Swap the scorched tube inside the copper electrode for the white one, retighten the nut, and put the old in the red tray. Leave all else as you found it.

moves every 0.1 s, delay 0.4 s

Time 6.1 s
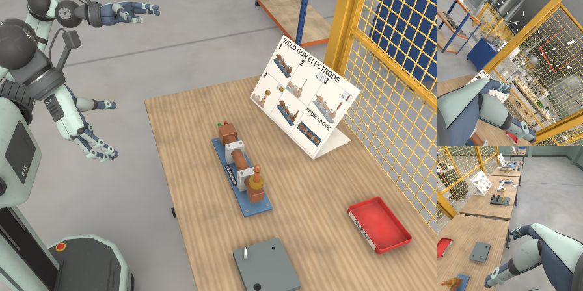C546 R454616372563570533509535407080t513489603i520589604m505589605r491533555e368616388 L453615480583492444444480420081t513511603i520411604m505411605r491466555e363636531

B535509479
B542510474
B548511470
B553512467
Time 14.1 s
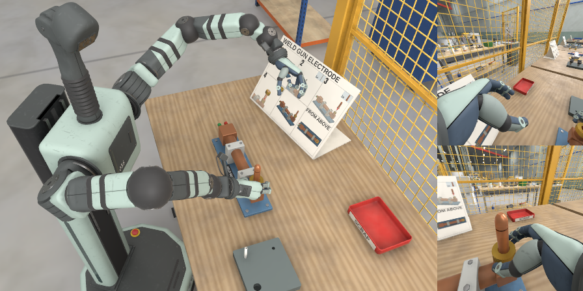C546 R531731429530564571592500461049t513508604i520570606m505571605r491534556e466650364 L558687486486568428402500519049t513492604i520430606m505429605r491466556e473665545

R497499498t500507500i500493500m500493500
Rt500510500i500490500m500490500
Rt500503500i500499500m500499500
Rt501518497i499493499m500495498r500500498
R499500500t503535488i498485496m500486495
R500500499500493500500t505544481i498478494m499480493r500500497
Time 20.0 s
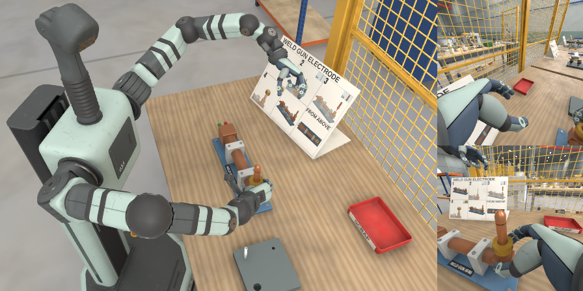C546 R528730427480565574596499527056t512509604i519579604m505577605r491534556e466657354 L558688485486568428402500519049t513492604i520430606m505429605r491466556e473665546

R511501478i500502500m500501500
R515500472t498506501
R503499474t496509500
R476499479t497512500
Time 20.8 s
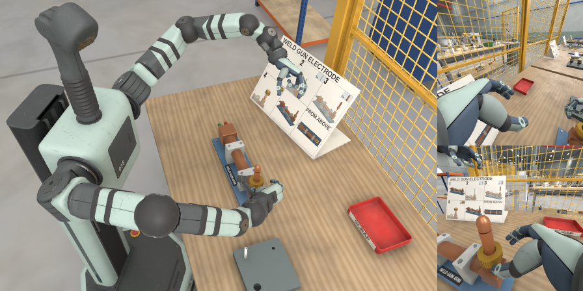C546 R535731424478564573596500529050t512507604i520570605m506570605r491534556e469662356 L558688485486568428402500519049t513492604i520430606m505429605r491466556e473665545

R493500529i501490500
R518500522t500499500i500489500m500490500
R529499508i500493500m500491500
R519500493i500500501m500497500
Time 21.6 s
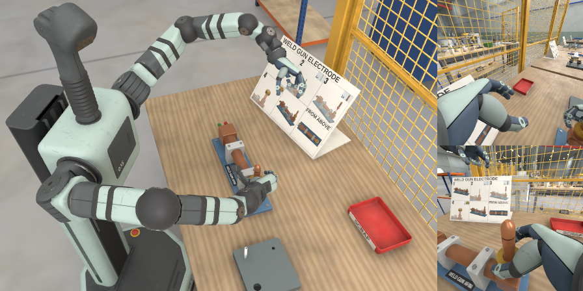C546 R533730434478564573596500529052t514503604i520567605m505569605r491534555e470661360 L557687485486568428402500519049t513492604i520430606m505429605r491466556e473665546

Rt500501500
hold
Rt500499500
Rt500499500
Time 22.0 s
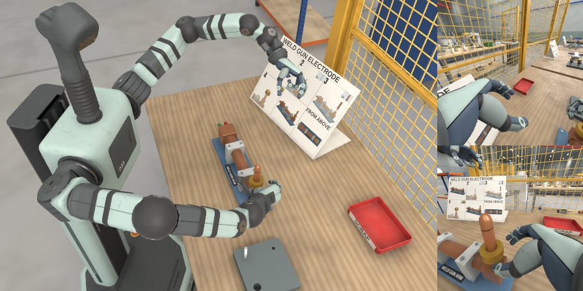C546 R535730423478564573596500528049t512508604i520570605m505571605r491534556e468662355 L558688485486568428402500519049t513492604i520430606m505429605r491466556e473665545

hold
R499500498
R499499498
R499499499
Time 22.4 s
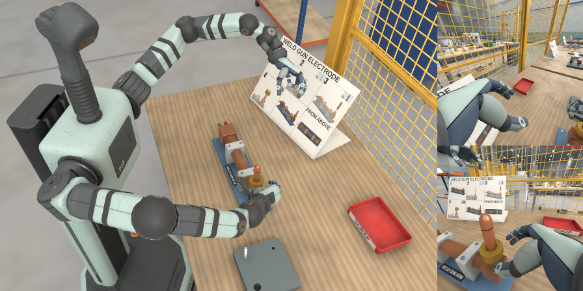C546 R534730424478565573596500529049t512509604i520571605m505571605r491534556e468662354 L558687486486568428402500519049t513492604i520430606m505429605r491466556e473665546

hold
hold
R485500496501500500500
R473500495
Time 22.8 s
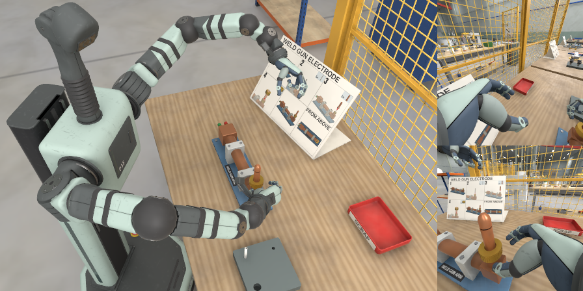C546 R534730423478564573596500529049t512509604i520571605m505571605r491534556e468662354 L558687486486568428402500519049t513492604i520430606m505429605r491466556e473665545

R478499506
R490499520500499500500
R489500528i500496501
R486500530i501492501
R505500526i500490501m501494500
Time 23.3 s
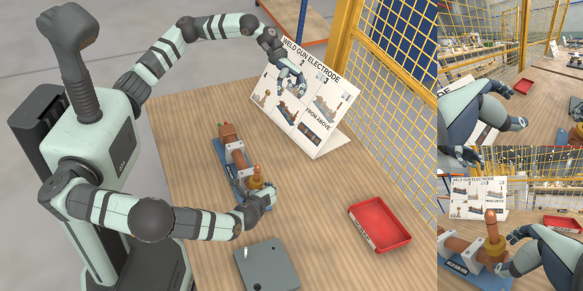C546 R529731422478564574596500529049t512509604i520571605m505571605r491534556e465660352 L558688486486568428402500519049t513492604i520430606m505429605r491466556e473665545

R528500516i500491500m500490500
R526499502i500498500m500495500
R512500485i500501500m500499500
R512499474t499507501i500503500m500501500
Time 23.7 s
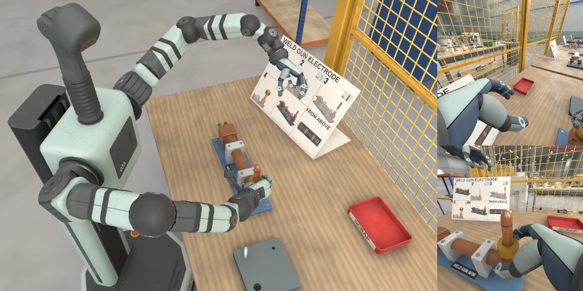C546 R527730431478564574596500528056t512508604i520576605m505578605r491534556e466658355 L559688485486568428402499519049t513492604i520430606m505429605r491466556e473665546

R513499471t498509500
R492499475t498512500m500501500
R467499484t499512500
R468498503t500502500
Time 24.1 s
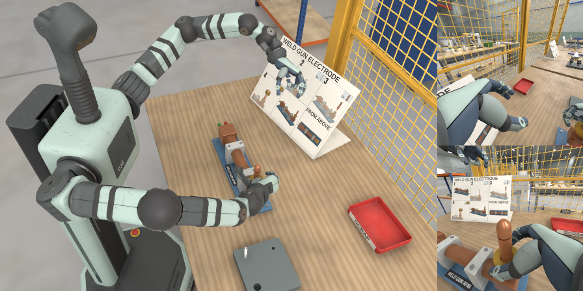C546 R534730432477564573595500530055t515501604i520568605m505569605r491534555e470662359 L557687486486568428402500519049t513492604i520430606m505429605r491466556e473665545

R484498519t500498500
R488499528
R486500530i501492501
R505500526i501489501m501494500
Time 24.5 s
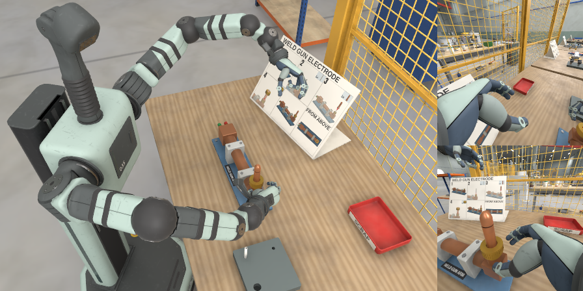C546 R531731422477564574596500529047t512510604i520571605m505570605r491534556e466660353 L559688485486568428402499519049t513492604i520430606m505429605r491466556e473665545

R528500516i500490500m500490500
R526499502i500498500m500495500
R513500485i500502500m500499500
R513500474m500501500
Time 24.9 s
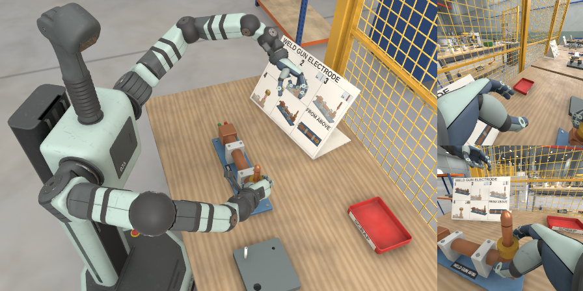C546 R527730431478564574596500528056t512509604i520576605m505579605r491534556e466657356 L559688485486568428402499519049t513492604i520430606m505429605r491466556e473665546

R514499472t498509501i500502500
R492499476t498512500
R466499485t499511500
R468498503t500502500
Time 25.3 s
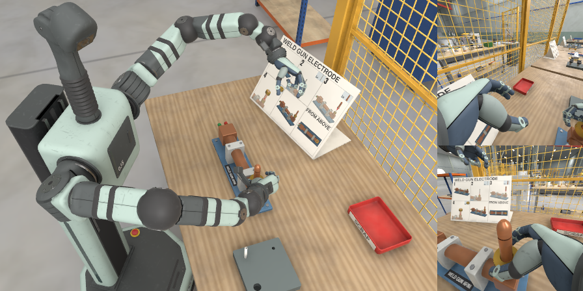C546 R534730432477564573595500530055t514501604i520569605m505569605r491534555e470662359 L557687486486568428402500519049t513492604i520430606m505429605r491466556e473665545

R485498519t500498500
R488499528
R486500529t500498500i502492501
R505500526i501489500m501494500
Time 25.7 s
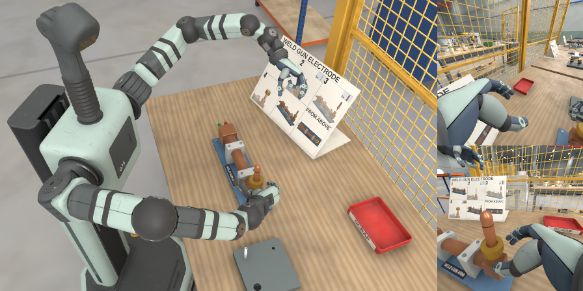C546 R531731423477564574596500529047t512510604i520570605m505570605r491534556e466660353 L559688485486568428402499519049t513492604i520430606m505429605r491466556e473665545

R528500516i500490500m500490500
R526499502i500498500
R513500485i500502500m500499500
R513500474t500507500i500503500m500501500
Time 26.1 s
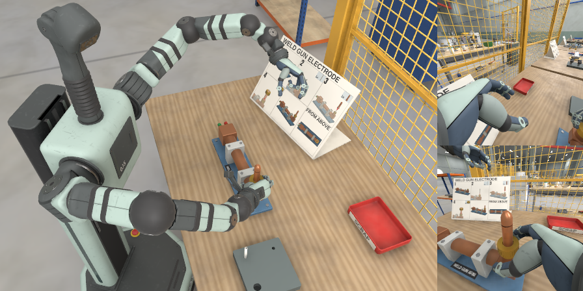C546 R527730431478564574596500528056t512509604i520576605m505579605r491534556e467657356 L559688485486568428402499519049t513492604i520430606m505429605r491466556e473665546

R513499473t498510500
R491499477t498512500
R466500485t499511500
R468498502t500502500
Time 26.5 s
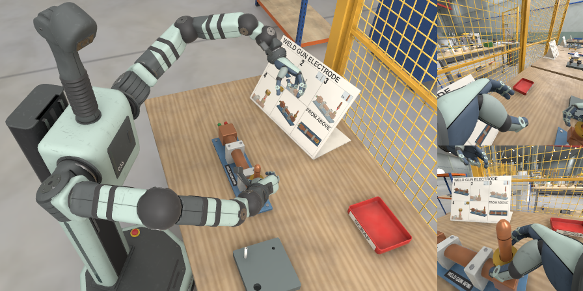C546 R534730432477564573595500530056t514500604i520568605m505569605r491534555e470662359 L557687486486568428402500519049t513492604i520430606m505429605r491466556e473665545

R485498519t500498500
R488499528
R487500530i502492501
R505500526i501489501m501494500
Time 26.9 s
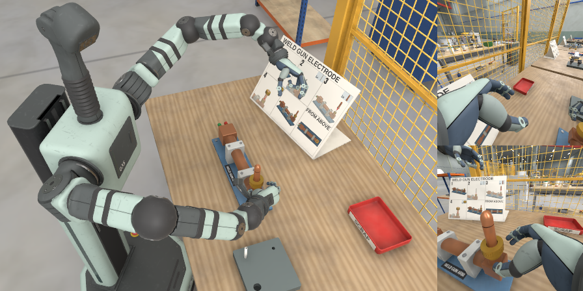C546 R531731423477564574596500529047t512511604i520570605m505570605r491534556e466660353 L559688485486568428402499519049t513492604i520430606m505429605r491466556e473665545

R528500516500499500500i500490500m501490499
R526499501i500498500m500496500
R512500485i500502500m500499500
R505499472m500501500
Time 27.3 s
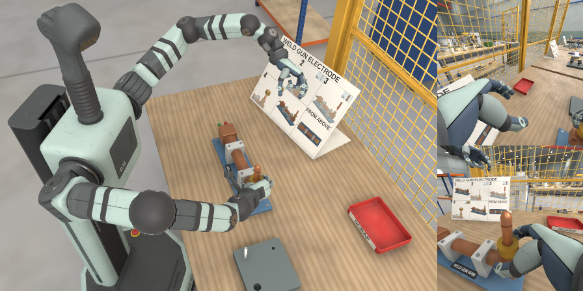C546 R527730431478564574596500528055t512509604i520576605m505578605r491534556e467657356 L559688485486568428402499519049t513492604i520430606m505429605r491466556e473665546

R503499470t498509501
R501499479t498510500i500501500
Rt500503500
Rt500499500
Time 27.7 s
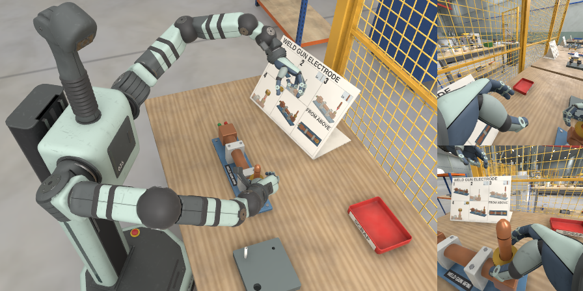C546 R534730432477564573596500529055t514501604i520569605m506569605r491534555e470662360 L557687486486568428402500519049t513492604i520430606m505429605r491466556e473665545

R498499501
hold
hold
R485500494
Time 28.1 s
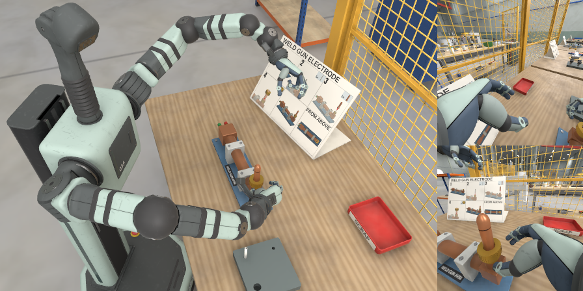C546 R535730423478564574596500529047t512510604i520570605m506570605r491534556e468662355 L558688485486568428402500519049t513492604i520430606m505429605r491466556e473665545

R472499493
R477499505e494493495
R490499520e503499507
R489500529e506500512
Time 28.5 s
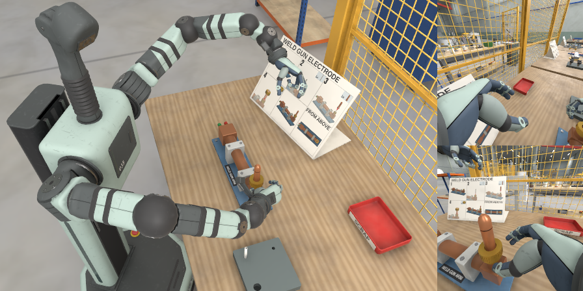C546 R535730424478564573596500529049t512508605i520570605m506570605r491534556e468662355 L558687486486568428402500519049t513492604i520430606m505429605r491466556e473665546

R486500530i501492501
R504500526i501490501
R528500516i500490500m500491500
R526499501i500497500
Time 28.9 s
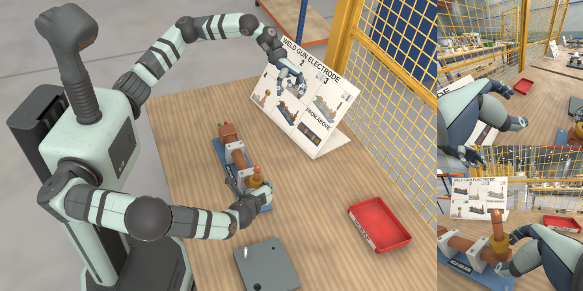C546 R528730424479564574596499528053t512508605i519577605m506571605r491534556e466658353 L558687485486568428402500519049t513492604i520430606m505429605r491466556e473665545

R513500485i500502500m500499501
R512500474t500508500m500501500
R513499473t499511500
R490499477t499512500
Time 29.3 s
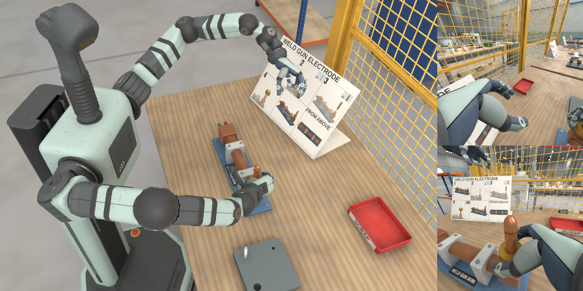C546 R532730433478564574596500529049t512508605i520568606m506571605r491534554e469660360 L557687486486568428402500519049t513492604i520430606m505429605r491466556e473665546

R465499485t500510500
R467498503t500501500
R484498519t500498500
R489500528t500496500
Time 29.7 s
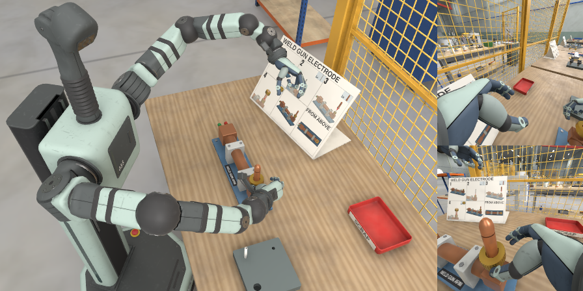C546 R537730426478564574596500529054t512504604i520570606m506570605r491534556e469663357 L558687486486568428402500519049t513492604i520430606m505429605r491466556e473665545

R488500528i501491500
R506499525i500489500m501495500
R529498516i500490500m501493500
R526498501i500497500m500497500
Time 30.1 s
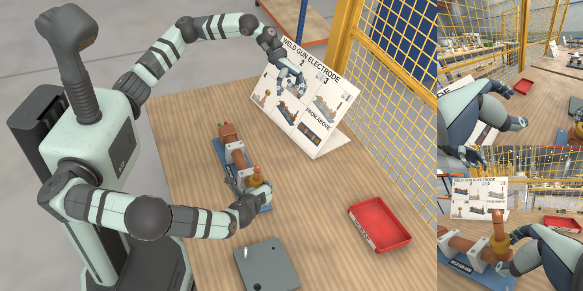C546 R528730425479564574596499528052t512511604i519578605m505572605r491534556e466658354 L558687485486568428402500519049t513492604i520430606m505429605r491466556e473665546

R511500484i500502500
R504499471t500507500m500501500
R503499470t499509500
R501499481t500508500i500501500
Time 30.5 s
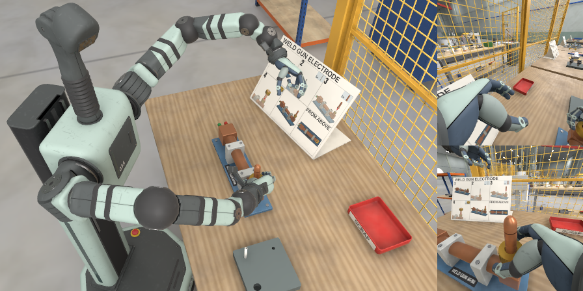C546 R532730434478564574596500529049t512508604i520568605m506571605r491534555e469660360 L557687486486568428402500519049t513492604i520430606m505429605r491466556e473665546

Rt500502500
R498499499t500499500
R498499500
hold
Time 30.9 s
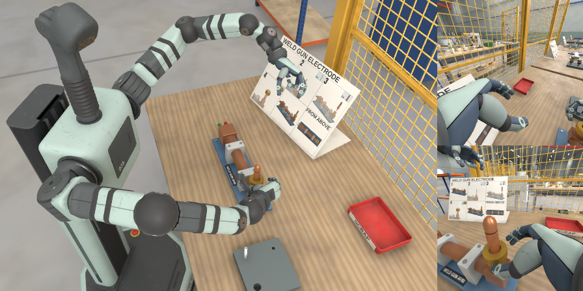C546 R535730425478564574596500529050t513507604i520570605m505570605r491534556e468662356 L558688486486568428402500519049t513492604i520430606m505429605r491466556e473665545

hold
R498491498492500498500
R496484497484500495500
R494482500481500494500
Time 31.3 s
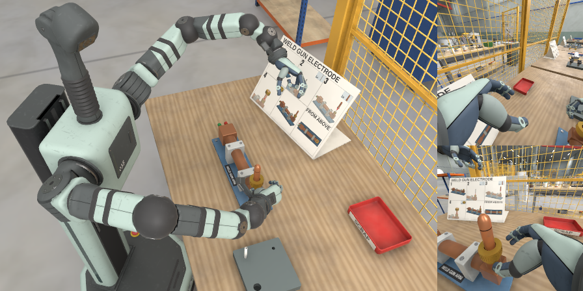C546 R535730424478564573596500529049t513509604i520570605m506570605r491534556e468662355 L558687486486568428402500519049t513492604i520430606m505429605r491466556e473665545

R493486502481500494500
R494488504480500494500
R496490505480500494500
R496492507481500494500
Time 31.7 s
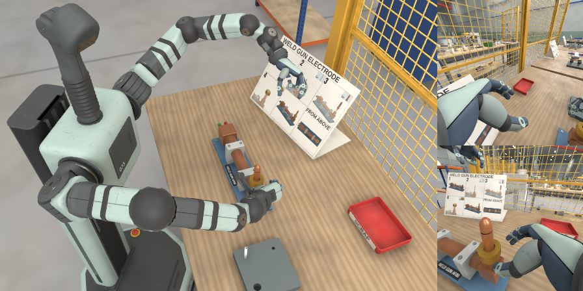C546 R535727423480572566596500529049t513509604i520570605m506570605r491534556e466655358 L558688485486568428402500519049t513492604i520430606m505429605r491466556e473665545

R495493508481500494500
R495494509481500494500
R495494510480500494500
R495495510480500495500
